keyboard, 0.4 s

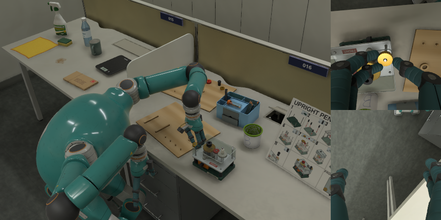R -146 970 874, 0 100 0, 28 0 96, 126, tips 0 -75 146, 12 74 147, -12 74 147. L 56 1065 1198, 6 100 1, -59 3 81, 18, tips 0 19 145, 12 -20 147, -12 -12 145. Base. Camera 1196, -4 59 81, 100 7 0

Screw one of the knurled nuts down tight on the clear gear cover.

L> z20 thumb 0 8 1 index 0 -5 0 middle 0 -15 1
